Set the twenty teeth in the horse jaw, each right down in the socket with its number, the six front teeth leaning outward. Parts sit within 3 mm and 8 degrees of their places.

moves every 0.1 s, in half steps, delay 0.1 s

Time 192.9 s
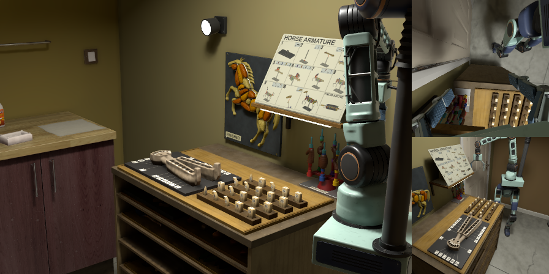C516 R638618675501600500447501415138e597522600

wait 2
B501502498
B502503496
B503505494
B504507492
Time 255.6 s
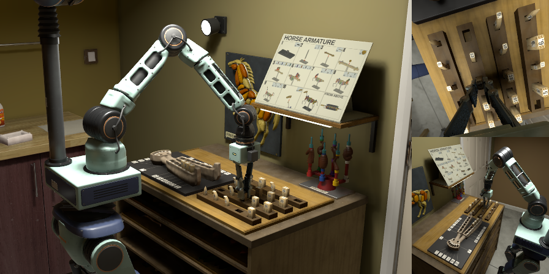C516 R535676695501600500578499562016e472546709

hold
hold
R499484502
R499466502
R496438503e467474499
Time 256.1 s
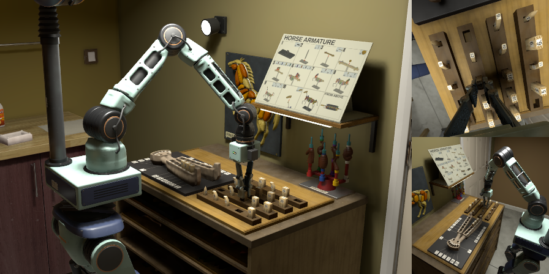C516 R535674695501600500578499562016e471545709

R492414507
R479404521499502502500
R464412536499504502500
R448430555499504502500
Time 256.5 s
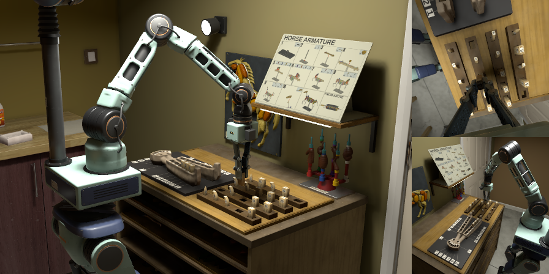C516 R532656699501600500579499561016e461537708

R435452568499504502500
R429476576499504502500
R425490579500504500500
R424498581500504500500
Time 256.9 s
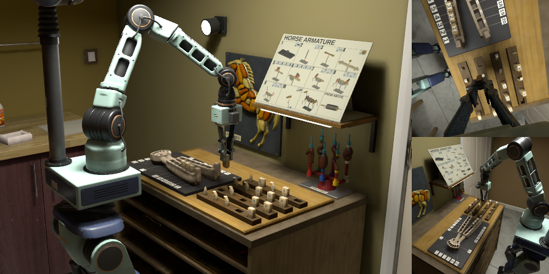C516 R518647714502600500581499559016e445529706

R425500579502504501500
R425500579501504503500e454494506
R425500579501504503500e454498511
R424502581500504500500
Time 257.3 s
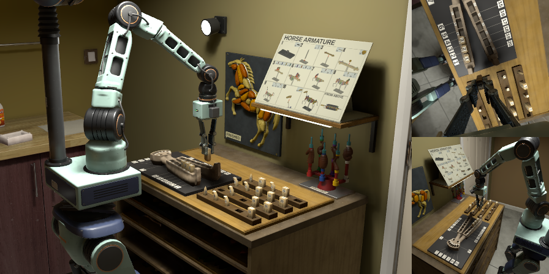C516 R501646732502600500583499556016e433527707

R424502581500504500500
R425502579502504501500
R429508576502504501500
R438520565
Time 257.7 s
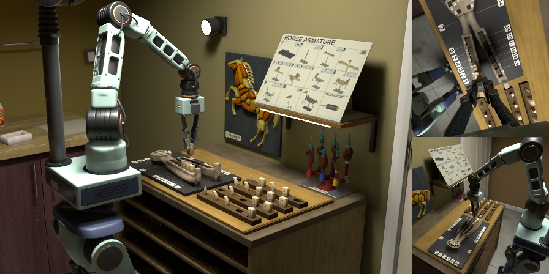C516 R485647750502600500584498554016e424527709

R455532549
R475544528
R490550511
R500540500
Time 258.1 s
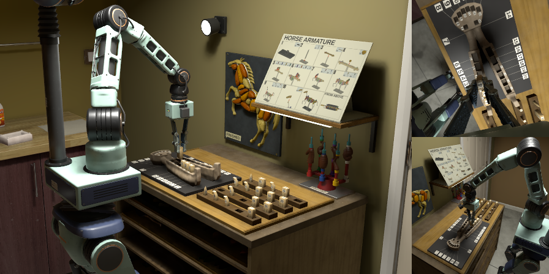C516 R476655759502600500585499553016e420530716

R503526499
R501512498
hold
hold
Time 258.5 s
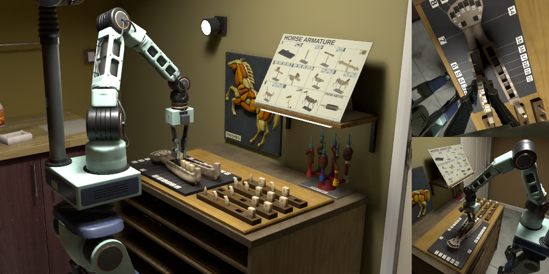C516 R477660759502600500585499553016e422533719

hold
R499504502500502500500
R499512502
R500520500
R501524498
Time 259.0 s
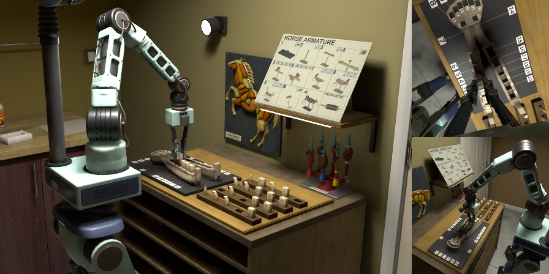C516 R476661759502600500585498552016e422533720

R500524500
R500518500
R500510500
hold
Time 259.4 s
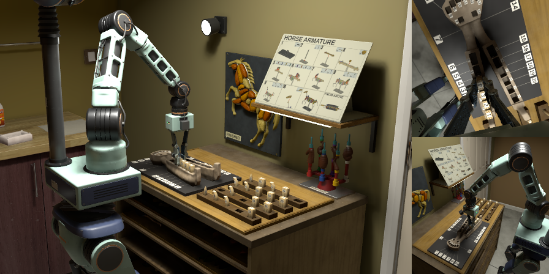C516 R476666759502600500585499552016e423535723

hold
R500500500
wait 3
R500500500500500500512
hold
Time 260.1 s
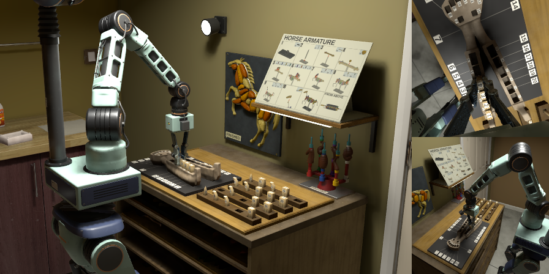C516 R477666759502600500585498552016e423535723

hold
hold
hold
hold
R500486500
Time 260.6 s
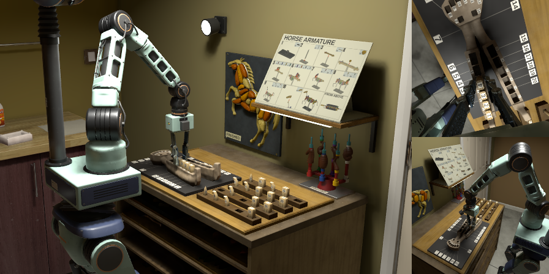C516 R477666759502600500585499552028e423535723

R500472500
R507462495
R521458488
R549464473
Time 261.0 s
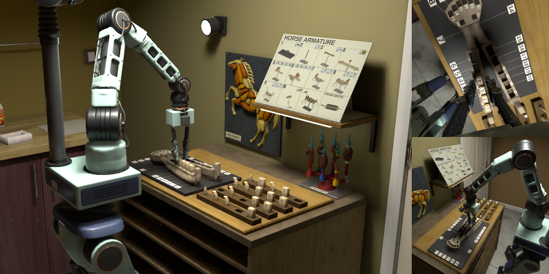C516 R477661759502600501585498552028e422533720

R578478460500498500500
R593490452
R598496451500496500500
R596500450
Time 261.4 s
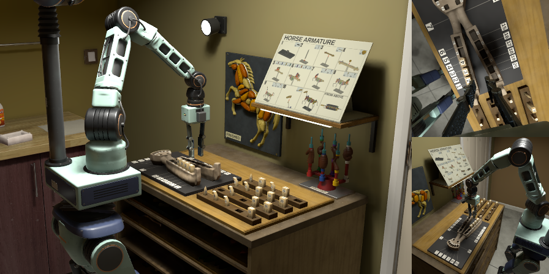C516 R495655749501600501585499553028e430532717

R596500450500496500500
R596500450498496499500
R596500450499496497500
R599500449501496498500
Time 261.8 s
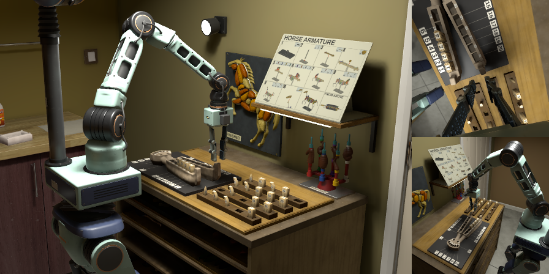C516 R516655738501600500583499556028e443535718

R598500451500496500500
R599500449
R596500450501496498500e566536497
R596500450501496498500
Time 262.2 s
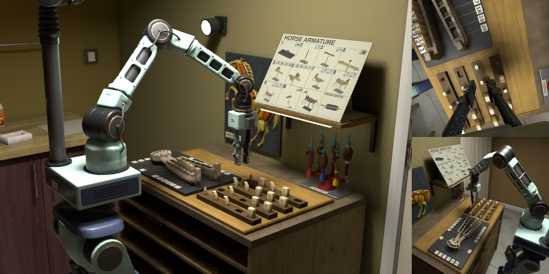C516 R535655728500600500582500558028e459542718

R596500450501496498500
R596502450498496499500
R596506450498496499500
R589520455
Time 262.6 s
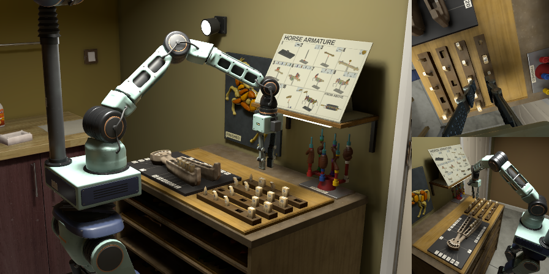C516 R559656715500600499579500561028e475552714

R579534459501498498500
R551548474
R527552487
R511540496
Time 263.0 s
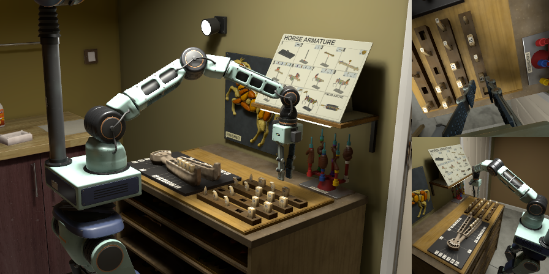C516 R573664707500600500578501562028e489565709

R503524499
R500510500
R499502502
hold
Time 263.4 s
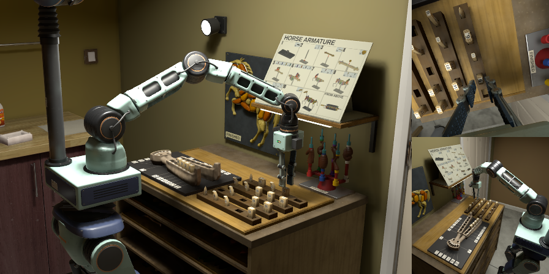C516 R574669707501600500579500562028e491568708

hold
R500510500
R500522500
R500530500
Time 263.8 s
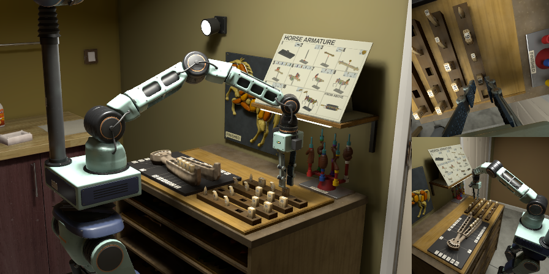C516 R574670707501600500579500562028e491568709

R502532501
R502526501
R500516500
hold
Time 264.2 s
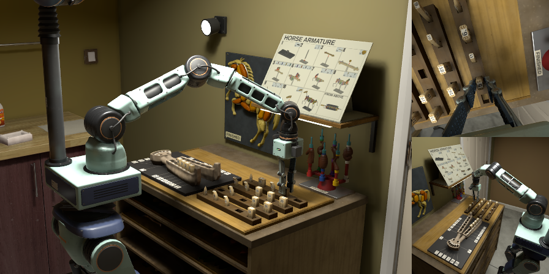C516 R574676707501600500579500562028e492571709

R500502500
hold
R500500500500500500472
hold
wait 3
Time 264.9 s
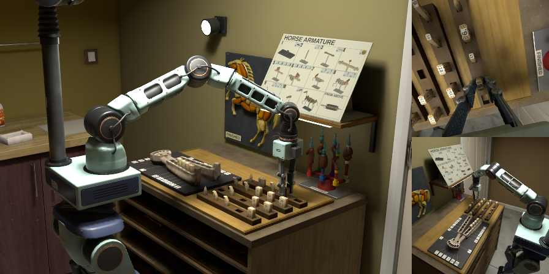C516 R574677707501600500579500562028e492572709

hold
hold
hold
hold
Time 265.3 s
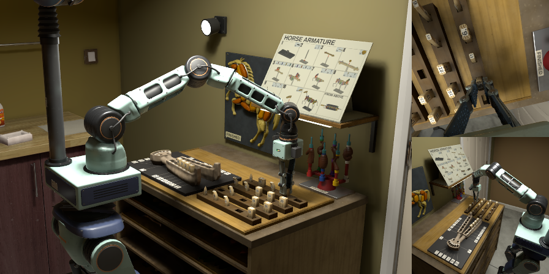C516 R574677707501600500579500562016e492572709

hold
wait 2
R500496500
R500492500
R500490500
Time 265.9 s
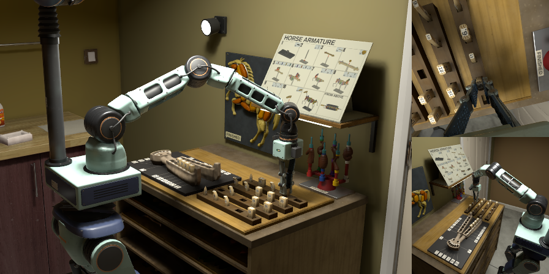C516 R574677707501600500579500562016e492571709

R500488500
R500486500
hold
hold
hold
R500484500
R500482500
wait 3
R500482500
hold
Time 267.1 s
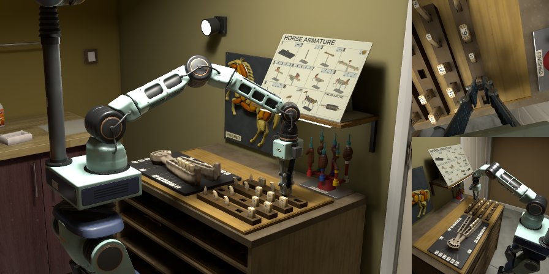C516 R574677707500600499579500562016e492571709

hold
hold
R500482500
hold
hold
hold
R500482500
hold
hold
hold
hold
R500482500
hold
hold
hold
hold
R500482500
hold
hold
hold
hold
R500480500
hold
hold
hold
hold
R500480500
hold
hold
hold
hold
R500480500
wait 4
R500480500
hold
hold
hold
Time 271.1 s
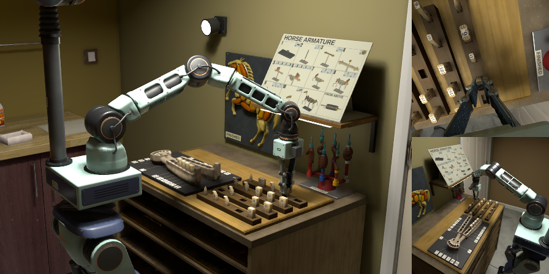C516 R574676707500600499579500562016e492571709

hold
R500480500
hold
hold
hold
hold
hold
R500480500
hold
hold
hold
hold
hold
R500480500
hold
hold
hold
hold
hold
hold
R500480500
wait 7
R500480500
hold
hold
hold
hold
hold
R498480499
hold
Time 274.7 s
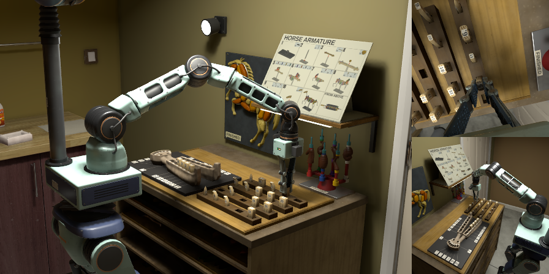C516 R574676707500600499579500562016e492571709

hold
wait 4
R500480500
hold
hold
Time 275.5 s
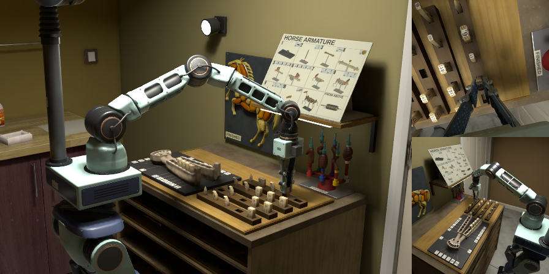C516 R574675707500600499579500562016e492571709

hold
hold
hold
R498480499
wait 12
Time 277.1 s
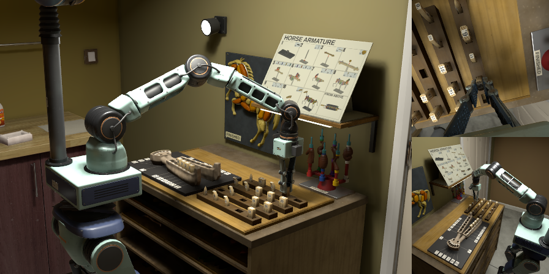C516 R574675707500600500579500562016e492571709

hold
hold
hold
R498480499501500498500
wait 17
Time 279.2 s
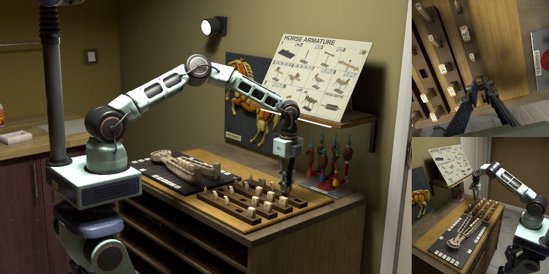C516 R574675707501600500579500562016e492570709

hold
hold
hold
hold
R498480499
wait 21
R498482499
hold
hold
hold
hold
R498482499
hold
hold
hold
hold
R498482499
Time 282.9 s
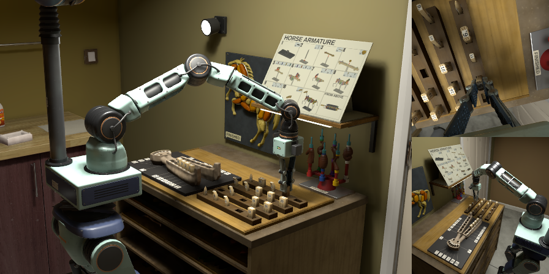C516 R574674707501600500579500562016e492570709

hold
hold
hold
hold
R498482499
hold
hold
hold
hold
R498482499
hold
R498480499
hold
hold
hold
hold
hold
hold
hold
hold
hold
hold
hold
hold
hold
R498480499
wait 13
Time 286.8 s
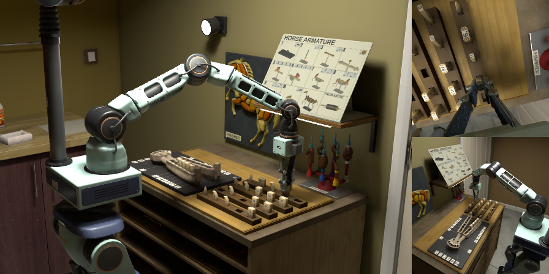C516 R574674707500600500579500562016e492570709

hold
hold
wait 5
R498482499
hold
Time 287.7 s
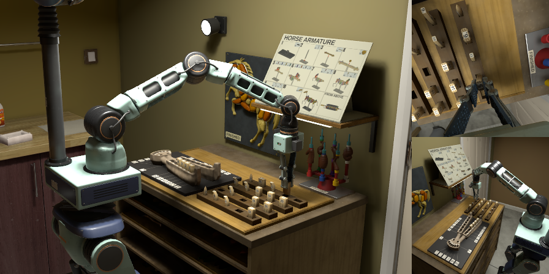C516 R574670707502600500579498562016e491568708

hold
hold
hold
hold
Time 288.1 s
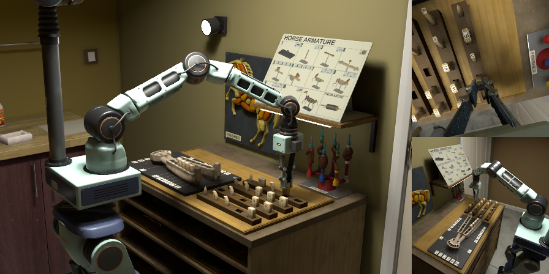C516 R574671707501600500579499562016e491569708

hold
hold
hold
hold
hold
R500498500
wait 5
R500484500
R497466501
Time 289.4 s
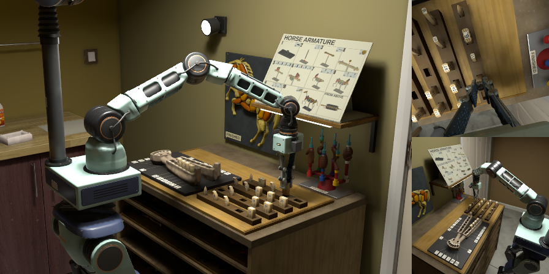C516 R574671707501600500579499562016e491569708

R488438505
R476418513e467456508
R456414525
R435428537499502502500
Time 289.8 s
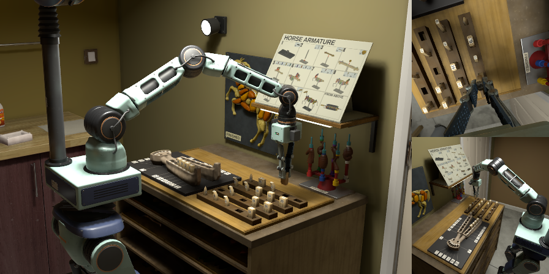C516 R572662708501600500579499562016e486562709

R419450547499504502500
R410472551499504502500
R404488553499504502500
R402498554
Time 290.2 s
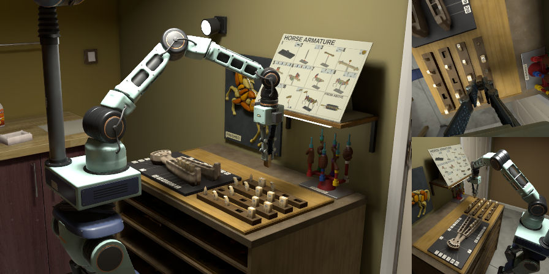C516 R555647718502600500580499560016e471548713

R404500555499504502500
R404500555
R404500553499504502500e430472510
R404500553e434476507
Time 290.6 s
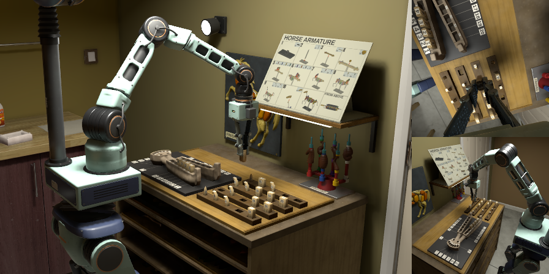C516 R533647730502600500581499558016e454539716

R403500557499502502500e435476501
R403500557499504502500e437478496
R404500553e443482494
R404500555501504503500e444484492
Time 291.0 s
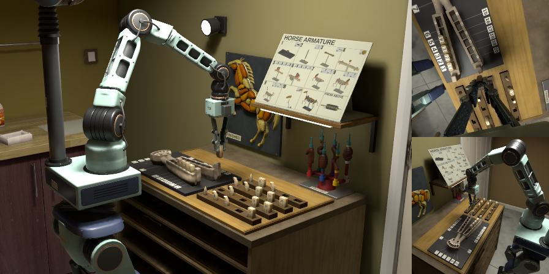C516 R512647743502600499583499556016e439533717

R404500553e447486494
R402500554500502500500
R404504555500504500500
R410508551
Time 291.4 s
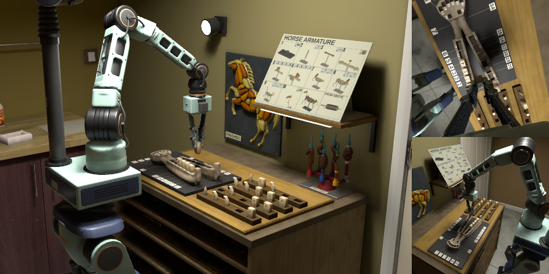C516 R491647755502600500584499554016e427530715

R422520544
R438532534
R465544521
R490550506
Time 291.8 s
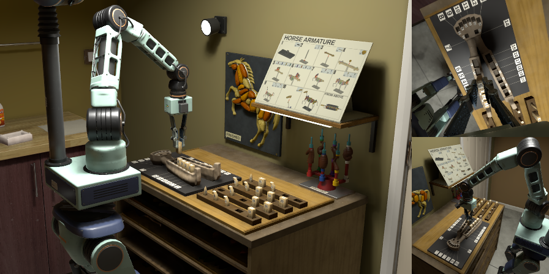C516 R474652765501600499585499553016e419531717

R500542500
R500526500
R500510500
hold
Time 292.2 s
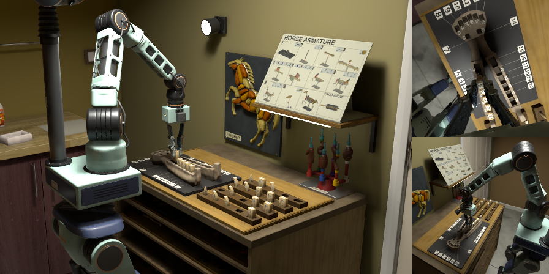C516 R472660766501600500585499553016e420534722

hold
R500506500
R500512500
R500520500
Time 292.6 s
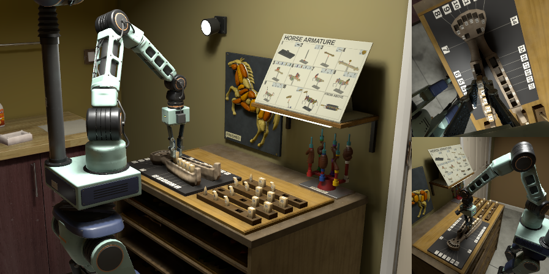C516 R472661766501600500585499553016e420534722

R501524498
R500524500
R500518500
R500510500
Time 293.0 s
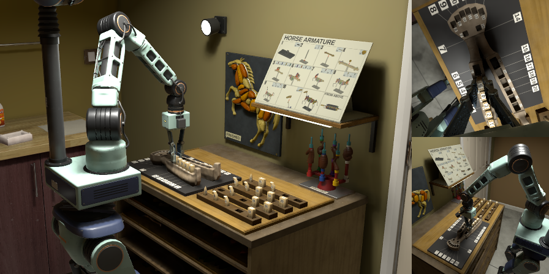C516 R472666766501600500585499553016e422536725

hold
hold
R500500500
hold
hold
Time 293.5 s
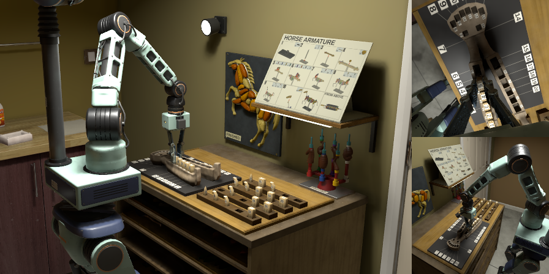C516 R472667766501600500585499553016e422536725

hold
R500500500500500500512
hold
hold
hold
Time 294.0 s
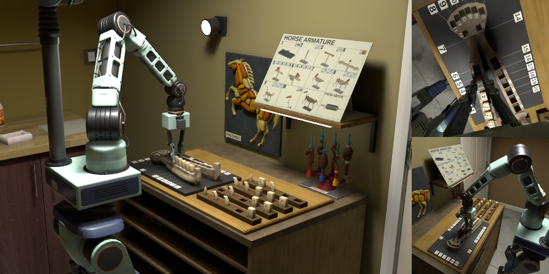C516 R472667766501600500585499553026e422536725

hold
hold
R500490500
R500478500
R505464498
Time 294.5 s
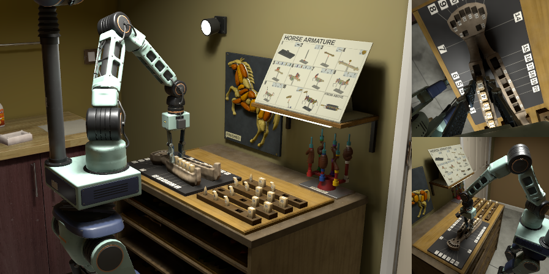C516 R472666766501600500585499553028e422536725

R517456493
R545464482
R571476470
R589488464500498500500
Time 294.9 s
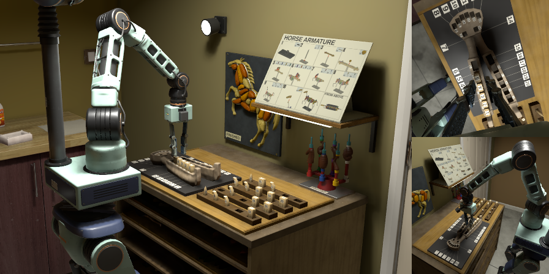C516 R477658764501600500585499553028e422533720

R594494464500496500500
R596498460500496500500
R596500460500496500500
R595500462500496500500
